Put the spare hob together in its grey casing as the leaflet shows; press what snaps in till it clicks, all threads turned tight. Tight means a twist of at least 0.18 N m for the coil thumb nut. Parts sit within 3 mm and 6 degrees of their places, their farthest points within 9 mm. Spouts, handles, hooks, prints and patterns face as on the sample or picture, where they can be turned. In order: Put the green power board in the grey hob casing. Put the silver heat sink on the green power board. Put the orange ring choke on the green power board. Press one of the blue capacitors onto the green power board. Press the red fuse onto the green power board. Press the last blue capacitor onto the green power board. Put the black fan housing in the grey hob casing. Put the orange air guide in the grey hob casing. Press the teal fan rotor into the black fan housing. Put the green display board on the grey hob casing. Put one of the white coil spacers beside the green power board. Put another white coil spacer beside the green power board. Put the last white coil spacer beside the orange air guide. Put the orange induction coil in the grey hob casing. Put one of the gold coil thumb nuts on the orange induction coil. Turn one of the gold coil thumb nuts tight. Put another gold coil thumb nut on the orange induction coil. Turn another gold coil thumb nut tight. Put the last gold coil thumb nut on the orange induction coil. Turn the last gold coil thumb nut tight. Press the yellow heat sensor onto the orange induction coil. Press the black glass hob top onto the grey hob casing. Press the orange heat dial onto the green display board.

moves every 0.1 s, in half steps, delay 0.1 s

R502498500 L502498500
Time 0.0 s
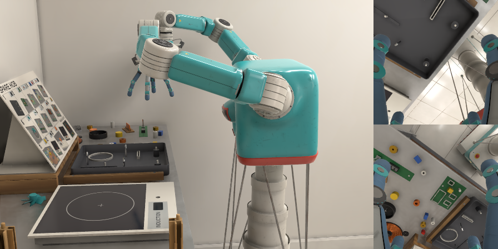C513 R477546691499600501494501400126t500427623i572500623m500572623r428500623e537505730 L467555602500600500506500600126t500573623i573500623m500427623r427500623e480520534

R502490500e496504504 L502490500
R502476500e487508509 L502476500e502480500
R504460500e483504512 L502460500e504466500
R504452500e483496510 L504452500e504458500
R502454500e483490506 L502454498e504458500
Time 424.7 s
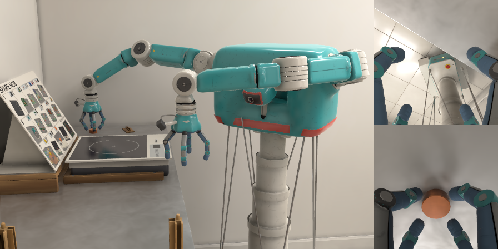C513 R389617717500600500593500536046t500470623i530500623m500530623r470500623e453529708 L499590534501600500401501511096t500555624i554500623m500445624r445500624e571531534

hold
hold
hold
Rt500504500i495500500m500496500r505500500
hold
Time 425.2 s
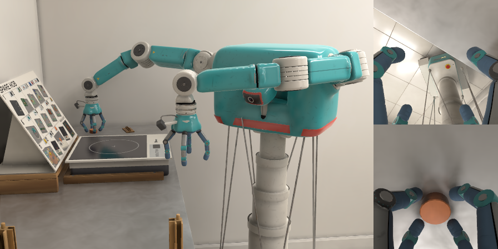C513 R389618717500600500593500536046t500470623i530500623m500530623r470500623e453530707 L499590534500600500401500511096t500555624i554500623m500445624r445500624e571531534

Rt500504500i495500500m500496500r505500500
Rt500504500i494500500m500496500r505500500
Rt500504500i495500500m500496500r505500500
Rt500504500i494500500m500496500r505500500
Rt500499500i499500499m500496500r501500499
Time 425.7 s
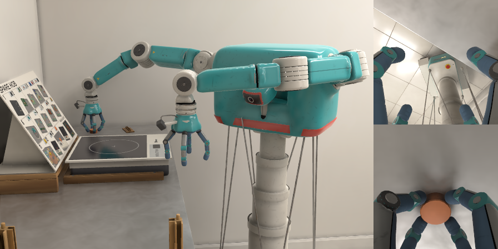C513 R389618717500600500593500536035t500476623i523500624m500524623r476500624e453530707 L499590534500600500401500511096t500555624i554500623m500445624r445500624e571531534

Rt500506498i490500496m500492497r510500496
Rt500518492i474500486m500477488r526500486
Rt500528484i462500474m500465476r538500474
Rt500529481i460500469m500462472r540500470
hold
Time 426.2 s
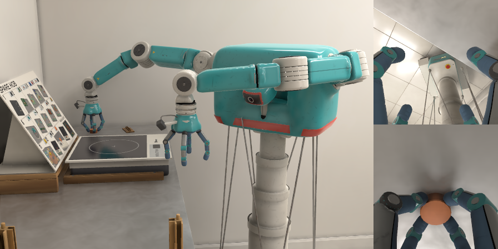C513 R389618717500600500593500536030t500479623i521500623m500521622r478500623e453530707 L499590534500600500401501511096t500555624i554500623m500445624r445500624e571531534

hold
R500482500i461500470
R500462500
R501440499
R503426497
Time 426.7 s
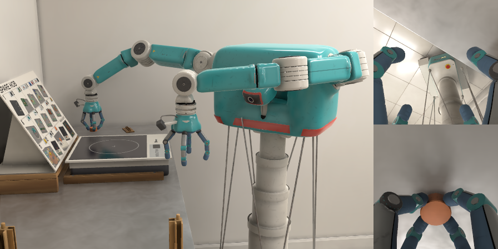C513 R389615717500600500593500536029t500479622i521500623m500521622r479500623e453528708 L499590534501600500401501511096t500555624i554500623m500445624r445500624e571531534

R508414491
R513412485
R521412474
R532420459
R546442444e540430504
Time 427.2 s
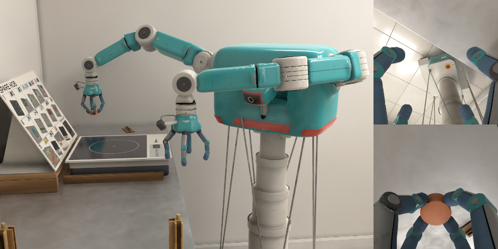C513 R392593714500600500593500536029t500479622i521500623m500521622r479500623e459510709 L499590534501600500401501511096t500555624i554500623m500445624r445500624e571531534

R556464430
R562484424
R564494418
R564498418
R566498416
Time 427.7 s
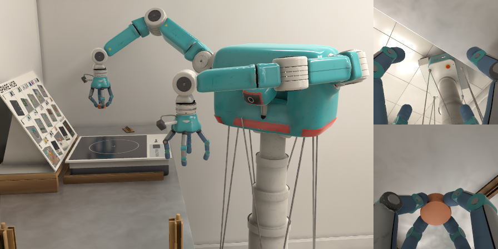C513 R407585695499600500593500536029t500479622i521500623m500521622r479500623e468494708 L499590534501600500401501511096t500555624i554500623m500445624r445500624e571531534

R566498419
R567500418
R564500418
R566498416
R566498416
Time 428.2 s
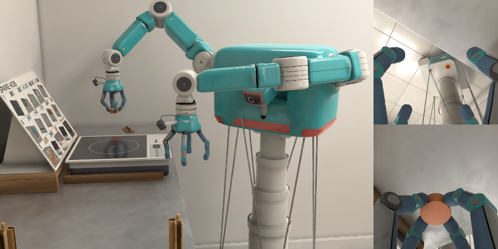C513 R424585673500600500593500536029t500479622i521500623m500521622r479500623e472487704 L499590534501600500401501511096t500555624i554500623m500445624r445500624e571531534

R566498416
R564498418e485506487
R564500421e478514488
R566500419
R564498418
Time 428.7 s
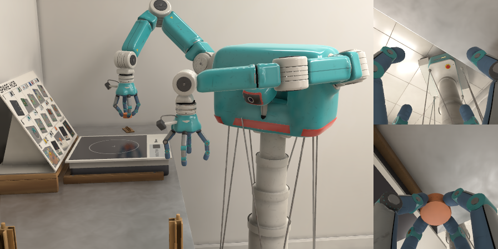C513 R442585650500600500593500536029t500479622i521500623m500521622r479500623e470486700 L499590534501600500401501511096t500555624i554500623m500445624r445500624e571531534

R559498424
R553496430e476504449
R555496428e493472418
R563496419e496472407
R563500422e492490414
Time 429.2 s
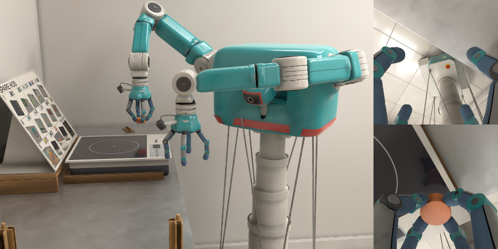C513 R457585630499600501594500535029t500479622i521500623m500521622r479500623e463488688 L499590535500600500401501511096t500555624i554500623m500445624r445500624e571531534

R556502430e492500422
R546506444e492508438
R531512463e490514458
R515512484e492514476
R504506496e495508490
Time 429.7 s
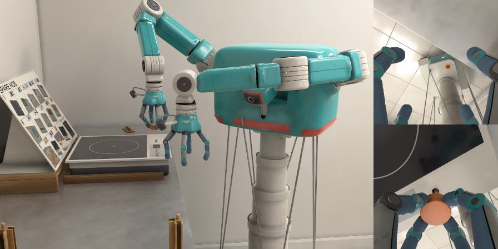C513 R470587614499600501594500535029t500479622i521500623m500521622r479500623e461488669 L499590534500600500401500511096t500555624i554500623m500445624r445500624e571531534

Re499504499
hold
hold
R502508504e493510499
R502522507e486520498
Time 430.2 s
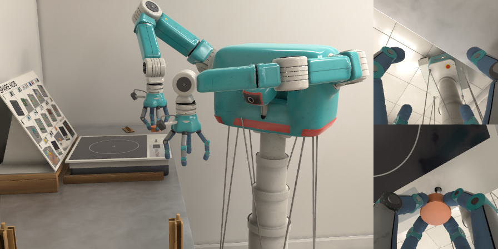C513 R471588613500600500594500535029t500479622i521500623m500521622r479500623e460489668 L499590534501600500401501511096t500555624i554500623m500445624r445500624e571531534

R502528507e488520492
R500526506499500501500e494512489
R502524504e496510483
R502520504
R500518503
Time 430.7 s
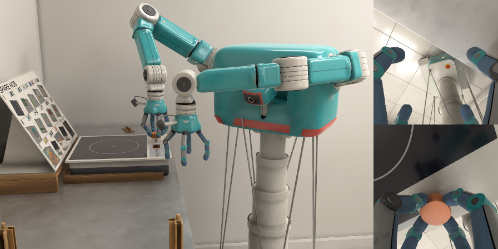C513 R471595614499600500594501535029t500479622i521500623m500521622r479500623e458493666 L499590534500600500401500511096t500555624i554500623m500445624r445500624e571531534

R500516500
R501508501
hold
hold
R501510501
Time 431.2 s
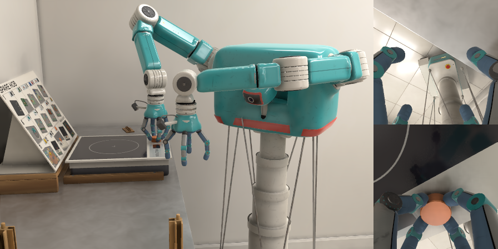C513 R471598614499600500594501535029t500479622i521500623m500521622r479500623e458494664 L499590534500600500401500511096t500555624i554500623m500445624r445500624e571531534

R501518501
hold
R500514503
hold
hold
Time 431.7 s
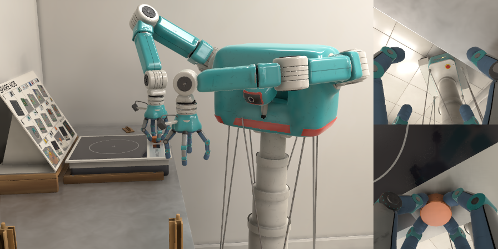C513 R471599614499600499594502535029t500479622i521500622m500521622r479500622e458494663 L499590535500600500401500511096t500555624i554500623m500445624r445500624e571531534

R499518501
R499522501
hold
hold
hold
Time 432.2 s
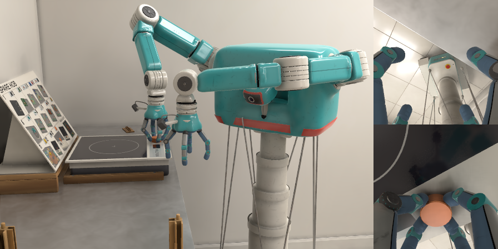C513 R471599614498600499594502535029t500479622i521500622m500521621r479500622e457494663 L499590535500600500401500511096t500555624i554500623m500445624r445500624e571531534

R499522501
hold
hold
hold
hold
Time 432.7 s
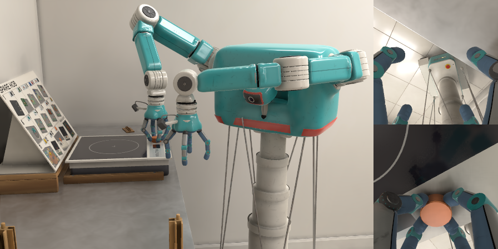C513 R471599614498600499594502535029t500479622i521500622m500521621r479500622e457494662 L499590535500600500401500511096t500555624i554500623m500445624r445500624e571531534

R499516501t500515493i477500489m500479490r522500489
R500510503t500501500i499500500m500499500r501500500
R500506503t500499500i501500500m500501500r499500500
R499502501t500498500i502500500m500502500r498500500
R500498503t500497500i502500500m500502500r498500500
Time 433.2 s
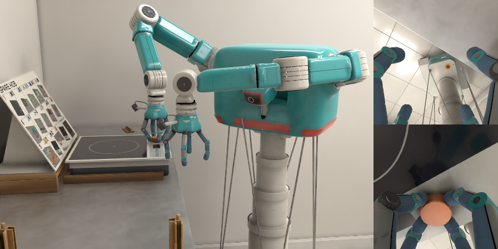C513 R471599614499600499594501535032t500477622i523500623m500523622r477500622e458494663 L499590534500600500401500511096t500555624i554500623m500445624r445500624e571531534

R500494503t500495500i505500500m500504500r495500500
Rt500495500i505500500m500505500r494500500
R501492501m500504501
R501480501t500498501
R501466501r499500501
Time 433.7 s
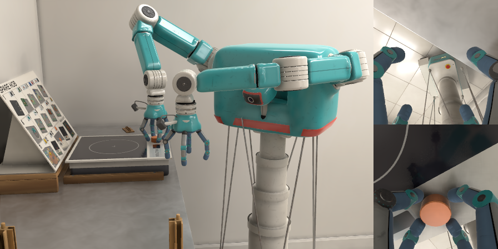C513 R471598614499600500594501535043t500471622i528500623m500528622r471500623e458494663 L499590534500600500401500511096t500555624i554500623m500445624r445500624e571531534

R501456501
R500452500
R500452500
R501452501
R501454501
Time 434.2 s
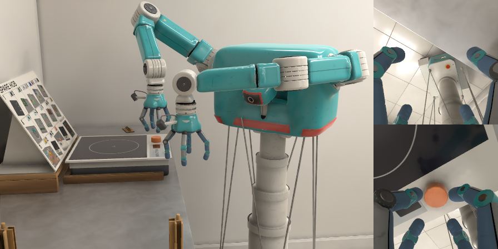C513 R471588614499600500594501535045t500470623i529500623m500529623r470500623e459491671 L499590534501600500401501511096t500555624i554500623m500445624r445500624e571531534

R501456501e503498524
R500458500e501500523
R500462500e502498518
R501476501
hold
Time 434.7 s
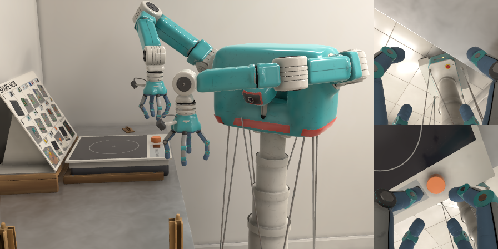C513 R471577614499600500594501535045t500470623i529500623m500529623r470500623e460490677 L499590534501600500401501511096t500555624i554500623m500445624r445500624e571531534

hold
hold
hold
hold
hold
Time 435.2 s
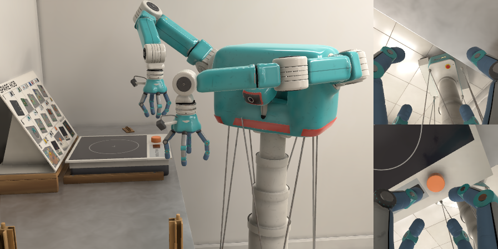C513 R471576614499600500594501535045t500471623i529500623m500529623r470500623e460489678 L499590534501600500401501511096t500555624i554500623m500445624r445500624e571531534

hold
hold
hold
hold
hold
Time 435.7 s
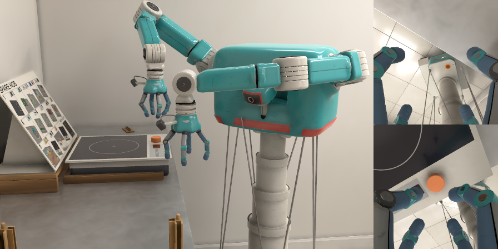C513 R471576614499600500594501535045t500470623i529500623m500529623r470500623e460489678 L499590534501600500401501511096t500555624i554500623m500445624r445500624e571531534

done
